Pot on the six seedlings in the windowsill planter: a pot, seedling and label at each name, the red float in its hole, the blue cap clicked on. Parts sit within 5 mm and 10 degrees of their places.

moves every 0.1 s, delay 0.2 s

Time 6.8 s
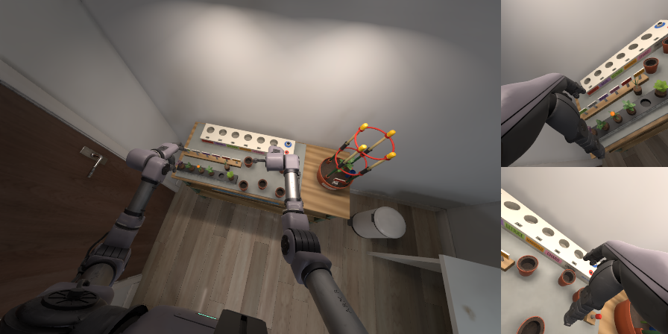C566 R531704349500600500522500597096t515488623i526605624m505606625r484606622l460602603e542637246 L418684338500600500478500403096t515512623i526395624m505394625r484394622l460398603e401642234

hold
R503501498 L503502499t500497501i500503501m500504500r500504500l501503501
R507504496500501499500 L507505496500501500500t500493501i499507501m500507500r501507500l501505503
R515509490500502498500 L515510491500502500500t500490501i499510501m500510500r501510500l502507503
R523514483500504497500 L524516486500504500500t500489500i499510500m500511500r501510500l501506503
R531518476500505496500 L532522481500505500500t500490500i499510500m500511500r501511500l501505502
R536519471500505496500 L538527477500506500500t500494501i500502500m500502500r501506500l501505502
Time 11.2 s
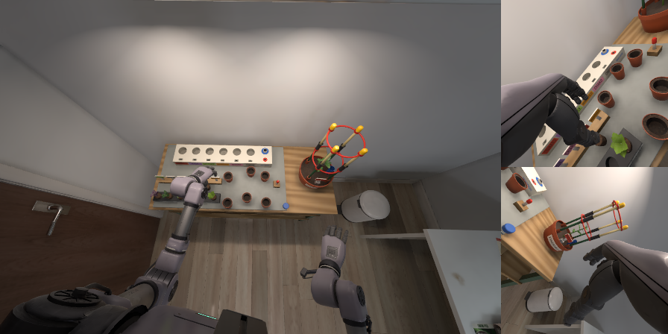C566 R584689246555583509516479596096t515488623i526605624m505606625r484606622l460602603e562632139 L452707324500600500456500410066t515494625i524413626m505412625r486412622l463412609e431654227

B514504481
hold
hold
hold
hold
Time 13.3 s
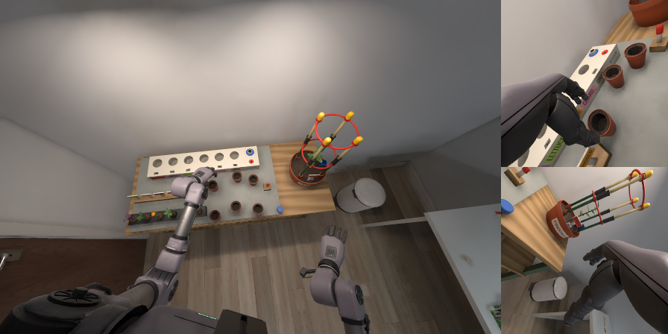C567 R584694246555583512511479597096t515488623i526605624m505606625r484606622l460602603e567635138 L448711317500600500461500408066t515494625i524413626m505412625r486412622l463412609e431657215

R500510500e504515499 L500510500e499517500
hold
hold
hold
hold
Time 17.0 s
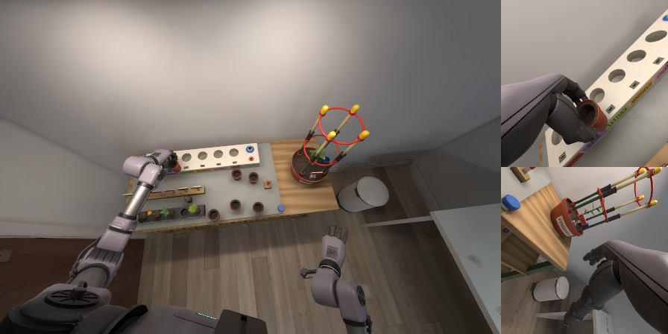C567 R581683243555583512511479597096t515488623i526605624m505606625r484606622l460602603e566626135 L393687335500600500492500400051t515486624i523421626m505420625r487426622l466426609e388631230

L450494520501491500500
L451497519500491500500
L457503518500492501500
L466510514500494501500
L481513508500496501500
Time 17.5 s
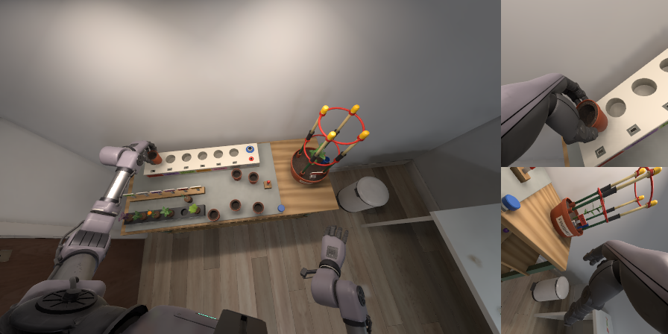C567 R581683243555583512511479597096t515488623i526605624m505606625r484606622l460602603e566626135 L368685346500600500508500400051t515486624i523421626m505420625r487426622l466426609e384624242

L490512504
hold
L500503500
hold
hold
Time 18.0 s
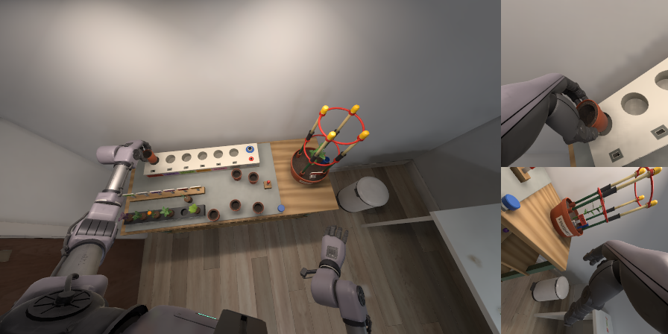C567 R581683243555583512512479597096t515488623i526605624m505606625r484606622l460602603e566626135 L362690348500600500512500401051t515486624i523421626m505420625r487426622l466426609e387624247

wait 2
L500503499501500500500
L501506499
L501514499501500500500
L501519500
L500523500
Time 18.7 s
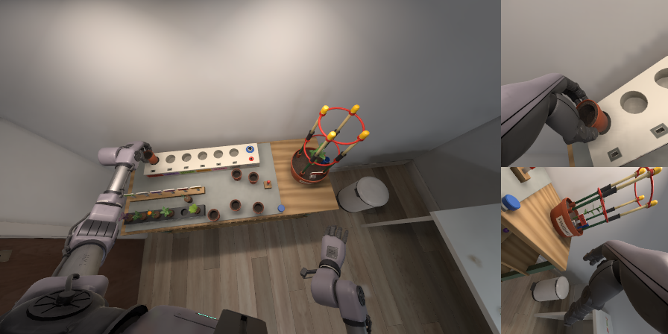C567 R581683243555583512512479597096t515488623i526605624m505606625r484606622l460602603e566626135 L362693347500600501512501401051t515486624i523421626m505420625r487426622l466426609e388625247

L500521500t500490499i500506499m500504499
L500513500t500497500i500502500m500501500
L500506500t500501500i500499500m500499500
Lr500499500l500499500
Lt500501500i500499500m500499500r500498500l500498500
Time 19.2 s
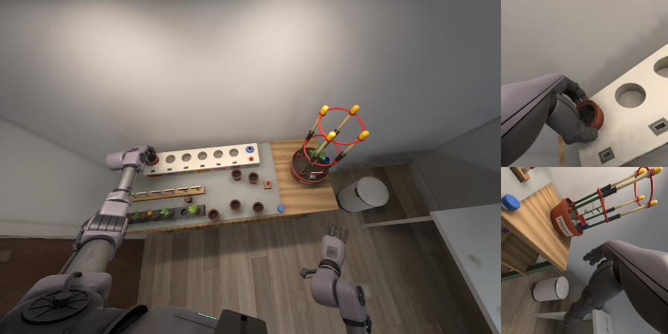C567 R581683243555583512512479597096t515488623i526605624m505606625r484606622l460602603e566626135 L362701347500600501512501401053t514487625i524420626m505420626r487426622l466426609e392627251

Li500499500m500499500
Lt500503500i500497500m500497500r500496500l499496500
Lt500506500i501494500m500494500r499492500l498492500
Lr499488500l498489500
Lr499491500l499494501
L500500499
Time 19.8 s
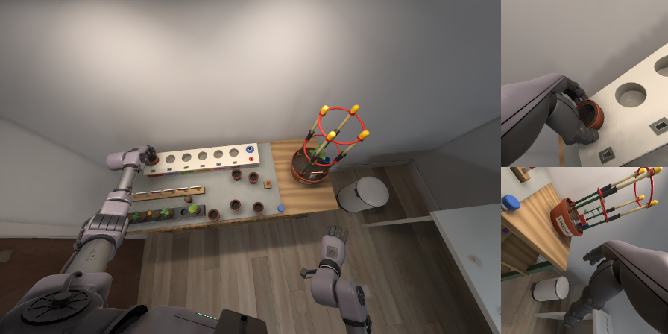C567 R581683243555583512512479597096t515488623i526605624m505606625r484606622l460602603e566626135 L362701347500600501512501401062t514492625i524415626m505415626r486420622l465419609e393627251

Lt501500500l500499500
hold
hold
L500493500l500498499
L501486499r500499500
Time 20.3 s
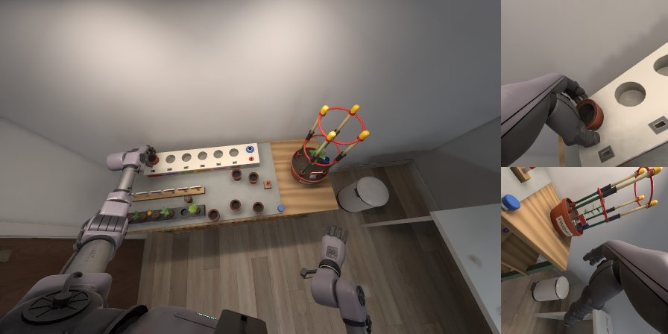C567 R581683243555583512512479597096t515488623i526605624m505606625r484606622l460602603e566626135 L362701347500600501512501401066t515494624i524413626m505413625r486413622l464414610e392627251

L505478496500502500500
L513475489500504500500
L525479479500509500500
L537487469499513499500
L544494464499514499500
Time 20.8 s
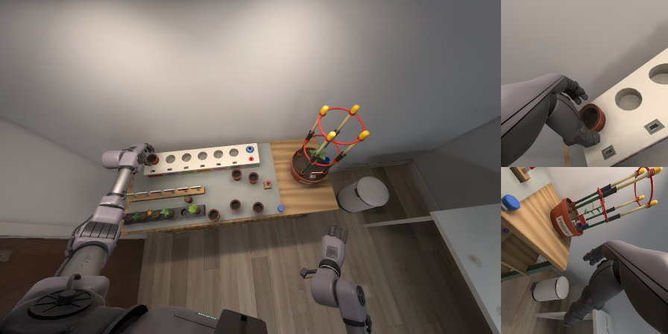C567 R581683243555583512512479597096t515488623i526605624m505606625r484606622l460602603e566626135 L366692344499600502508502400066t515494624i524413626m505413625r486412622l464416610e384626240

R500500500 L545496463500515499500
L546497463500515499500
L545496463499515499500
L545496464499515499500
L545496463499516499500
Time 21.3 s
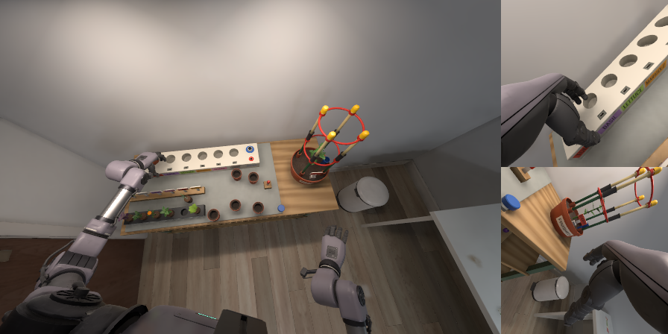C567 R581683243555583511512479597096t515488623i526605624m505606625r484606622l460602603e566626135 L388688326499600501483501402066t515494624i524413626m505413625r486412622l464416610e377624221

L546497462500516499500
L546497462500516499500
L545498463499515499500
L545499464499515500500
L545502464499515500500
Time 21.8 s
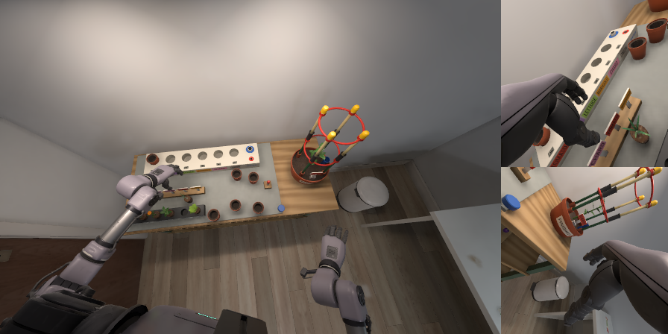C567 R581683243555583511512479597096t515488623i526605624m505606625r484606622l460602603e566626135 L411686307500600501457501410066t515494624i524413626m505413625r486412622l464416610e379625207

L547505463500516499500
L546509463499515499500
L544511465499515500500
L545512464499515500500
L544513465500515499500
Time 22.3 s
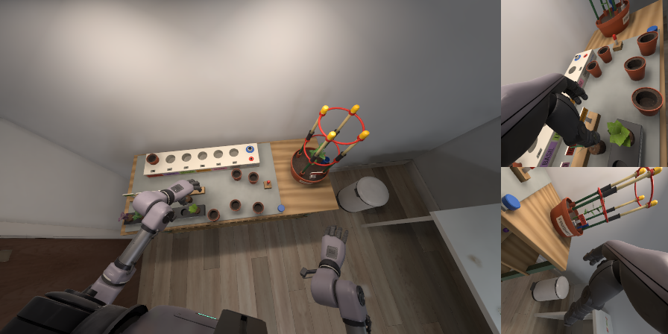C567 R581683243555583511512479597096t515488623i526605624m505606625r484606622l460602603e565626135 L434688289500600500435500424066t515494624i524413626m505413625r486412622l464416610e399636192

L536519471500512499500
L526523480499509500500
L514522489
L506517495
L500509499
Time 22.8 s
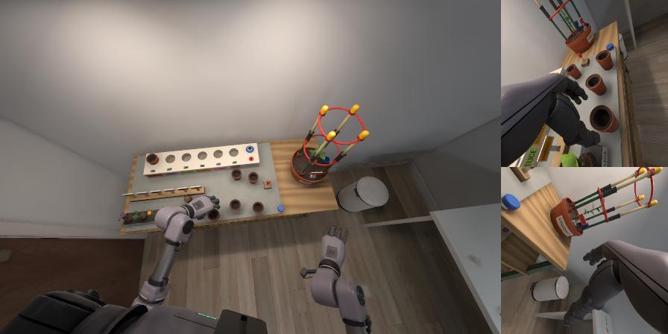C567 R581683243555583512512479597096t515488623i526605624m505606625r484606622l460602603e565626135 L452697274500600500420500440066t515494624i524413626m505413625r486412622l464416610e424641182

hold
hold
hold
L500503500
L499507500t500499500i500501500m500502500r500502500l499497499
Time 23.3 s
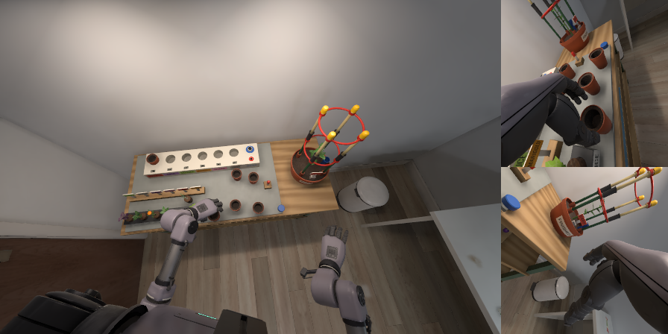C567 R581683243555583512512479597096t515488623i526605624m505606625r484606622l460602603e566626135 L453701274500600500420500440066t515494624i524413626m505413625r486412622l464416610e424641182

L499514500t500495500i500504500m500505500r500505500l500500499
L499517500l500500499
L500513500t500496500i500504500m500505500r500505500l500500499
Lt500496500i500504500m500505500r500505500l500498498
Lt500496500i500505500m500505500r500505500
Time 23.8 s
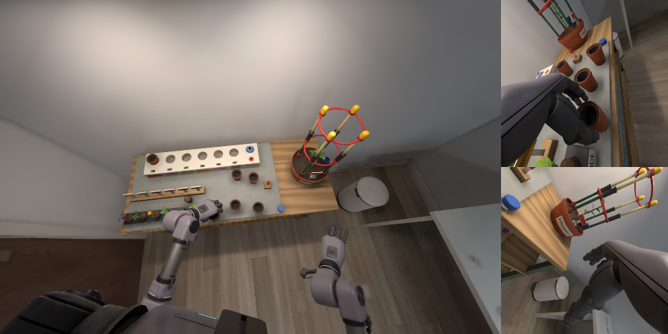C567 R581683243555583512512479597096t515488623i526605624m505606625r484606622l460602603e566626135 L453707274500600500420500440057t515490625i524417626m505418626r486417622l465419611e424641183

Lt500496500i500505500m500505500r500505500l499494498
Lt500501500i500505500m500500499r500505500l499494499
Lt500497500i500501500m500501500r500504500l499500500
Lt500491499i500502499m500502499r500503500l500501500
Lt501485498i500504499m500504499
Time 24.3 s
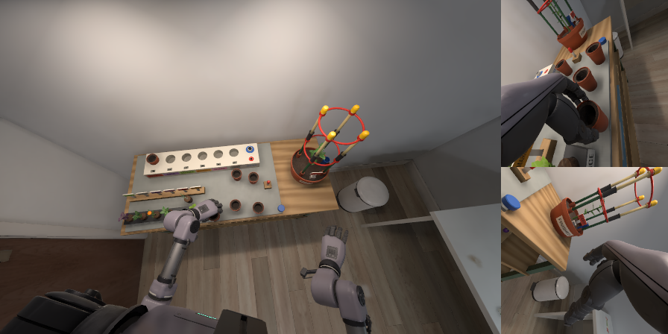C567 R581683243555583512512479597096t515488623i526605624m505606625r484606622l460602603e566626135 L453707274500600500420500440053t515490625i523421626m505421625r487425622l464413609e424641183

L500499500i500506499l500501500
L500495500t501487499i499508499m500506499r500501500
L500489500m500507499
L500479501r500501500l500501500
L498468503m500506499
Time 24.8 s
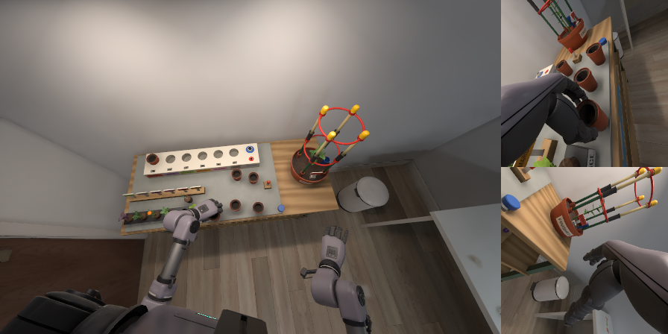C567 R581683243555583512512479597096t515488623i526605624m505606625r484606622l460602603e566626135 L453705274500600499420500440051t515486624i523421625m505421625r487426622l464416609e424641183

L493458508500499500500
L487453514500498500500
L481457522500496499500
L476464528500495499500
L470479534500493500500
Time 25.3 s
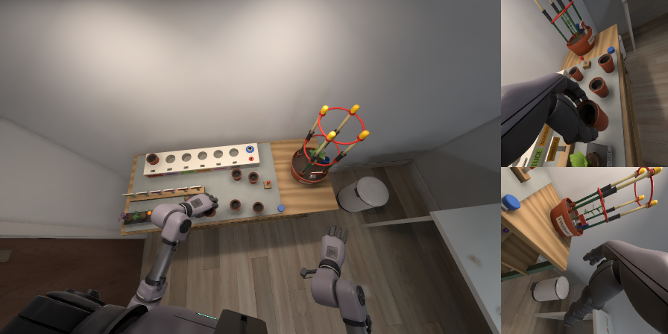C567 R582683243555583512512479597096t515488623i526605624m505606625r484606622l460602603e566626135 L448685279500600500422500437051t515487624i523421625m505421625r487427622l464417609e412640187

L465491540500492500500
L462500543501492500500
L461503543501492500500
L462504543501491500500
L463504543500491500500
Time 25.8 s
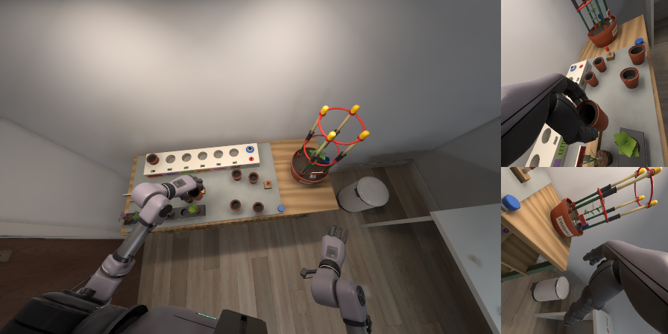C567 R581683243555583512512479597096t515488623i526605624m505606625r484606622l460602603e566626135 L431680299500600500431500428051t515487624i523421625m505421625r487427622l464417609e386631206

L463505543500492500500
L462505542501492500500
L462504543501491501500
L463504541501491501500
L464504542501492500500
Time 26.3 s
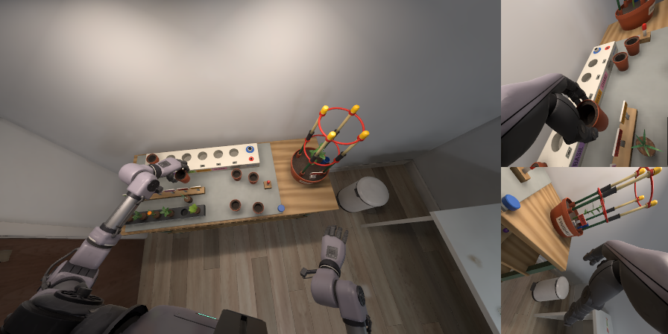C567 R581683243555583512511479597096t515488623i526605624m505606625r484606622l460602603e566626135 L411682321501600500443500418051t515487624i523421625m505421625r487427622l464417609e380626222

L463504542501492501500
L463504542500492501500
L465506540500492501500
L470509534501493501500
L476512527501495501500
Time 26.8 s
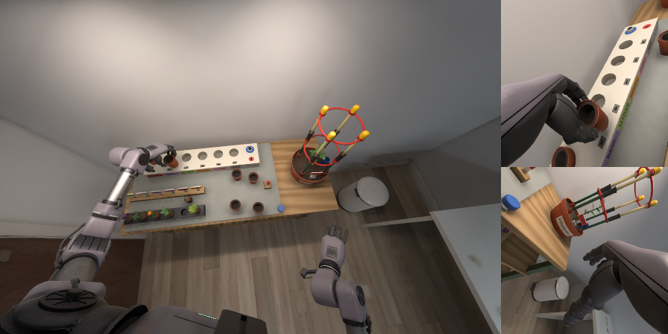C567 R581683243555583512511479597096t515488623i526605624m505606625r484606622l460602603e566626135 L392684342501600500455501410051t515487624i523421625m505421625r487427622l464417609e385626241

L486513517500497501500
L494512509
hold
hold
hold
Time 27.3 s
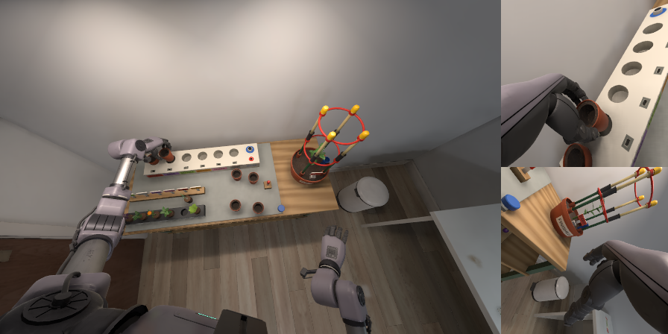C567 R582683243555583512512479597096t515488623i526605624m505606625r484606622l460602603e566626135 L385690350500600500460501408051t515487624i523421625m505421625r487427622l464417609e391625251

hold
L500501500
hold
L500501500501499501500
L501503500501499503500
L501510499501500503500
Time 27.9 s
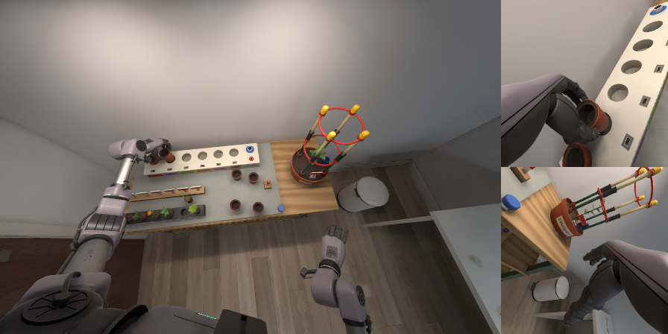C567 R581683243555583512512479597096t515488623i526605624m505606625r484606622l460602603e566626135 L385690350500600501460501408051t515487624i523421625m505421625r487427622l464417609e391626251

L501517500
L500522500
L500522500
L500518500t501493500i500504500m500503500
L500509501t500499500i500501500m500501500
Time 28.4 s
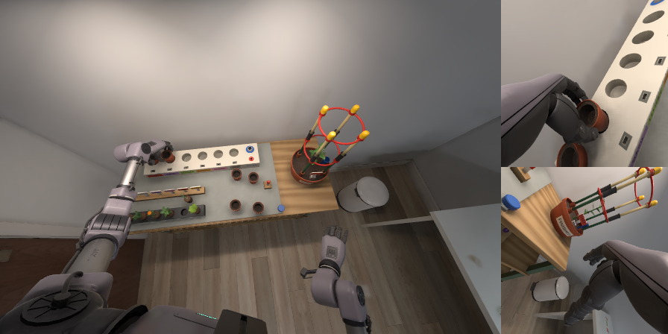C567 R581683243555583512512479597096t515488623i526605624m505606625r484606622l460602603e566626135 L385697350497600502460500408051t515487624i523421625m505421625r487427622l464417609e396628253

L500503500t500501500i500499500m500499500r500499500l500499500
hold
Lt500501500i500499500m500499500r500498500l500498500
Li500499500m500499500r500498500l500498500
Lt500505500i500495500m500494500r499494500
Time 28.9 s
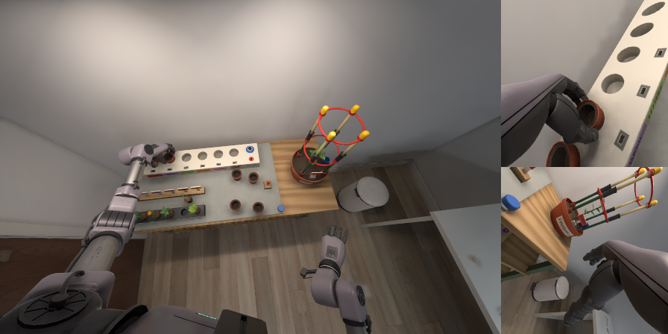C567 R581683243555583512512479597096t515488623i526605624m505606625r484606622l460602603e566626135 L385701350497600502461500408054t515489625i524419625m505419626r487426622l464415609e397628254

Lt500505500i501494500m500493500r499490500l500498500
Lr499489500l500499500
hold
L500496500l500499500
L500491500i500499500r500498500l500499500
L502483497500499500500
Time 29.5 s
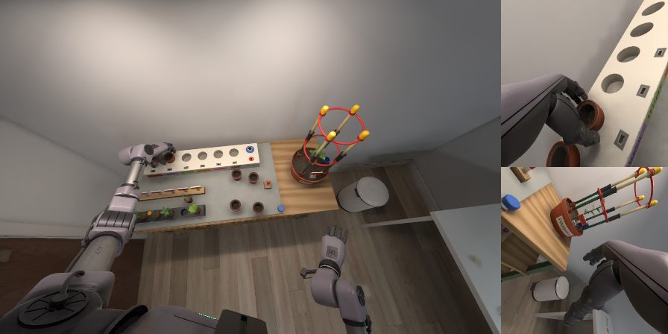C567 R581683243555583512512479597096t515488623i526605624m505606625r484606622l460602603e566626135 L385701350497600502461500408066t515494625i524413625m505412626r486413622l464413609e397628254

L506476492500498500500
L513476480500496500500
L522484467499494499500
L529491458499493499500
L532494456500492499500
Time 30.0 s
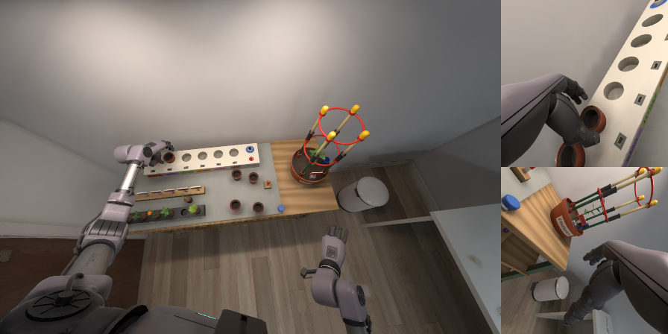C567 R581683244555583512512479597096t515488623i526605624m505606625r484606622l460602603e566626135 L388691345496600502464500407066t515494625i524412625m505412626r486412622l463412609e389630240

L532495456500492498500
L532495455500491498500
L532495455499492499500
L532496455499492499500
L532496455499492499500
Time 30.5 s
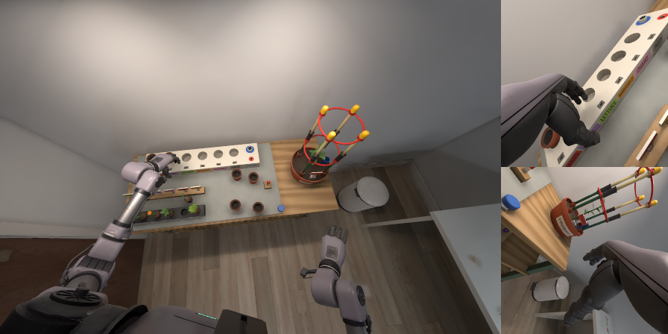C567 R581683243555583511512479597096t515488623i526605624m505606625r484606622l460602603e566626135 L405687322498600501478501402066t515494625i524412625m505412626r486412622l463412609e388633216

L532496455500491499500
L532496456500491499500
L532497456499492499500
L529499458499493499500
L526503463499493499500
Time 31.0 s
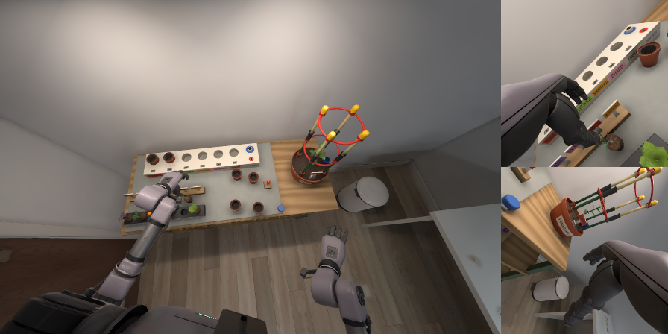C567 R581683243555583511512479597096t515488623i526605624m505606625r484606622l460602603e565626135 L421685299499600501494501400066t515494625i524412625m505412626r486412622l463412609e404639193

L519504473499495499500
L513503483500497499500
L506501492500499500500
hold
hold
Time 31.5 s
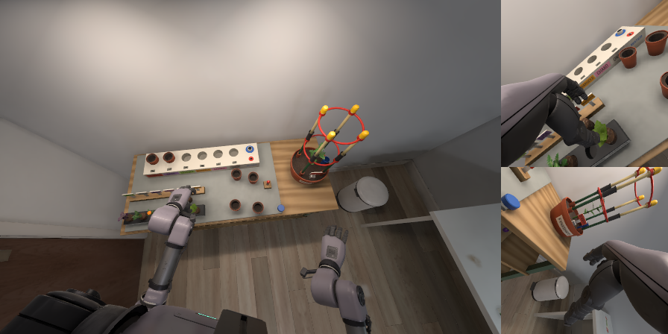C567 R581683243555583512512479597096t515488623i526605624m505606625r484606622l460602603e565626135 L431686285500600501503501400066t515494625i524412625m505412626r486412622l463412609e423639179

hold
hold
B500494496
B501481485
B502465472
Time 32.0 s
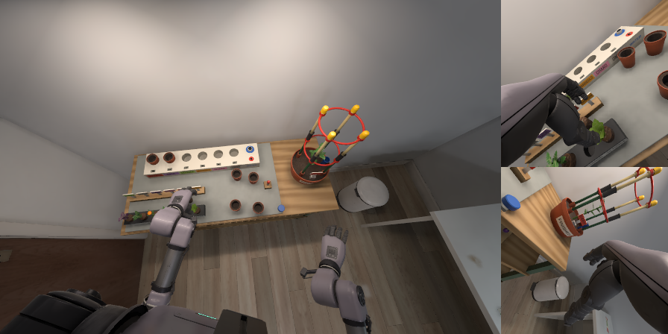C567 R581683243555583512512479597096t515488623i526605624m505606625r484606622l460602603e566626135 L432686284500600500503500400066t515494625i524412625m505412626r486412622l463412609e424639179

L504501499 B503452462
B504445458
B504447459
B503455464
B502468474
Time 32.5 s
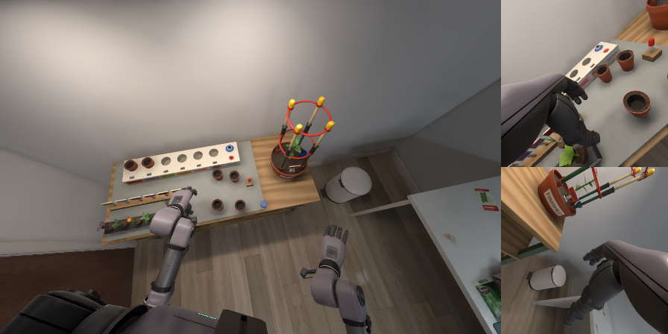C567 R590693240555583510515479597096t515488623i526605624m505606625r484606622l460602603e572635131 L442695286500600500500500400066t515494625i524412625m505412626r486412622l463412609e433649181

hold
hold
hold
hold
hold
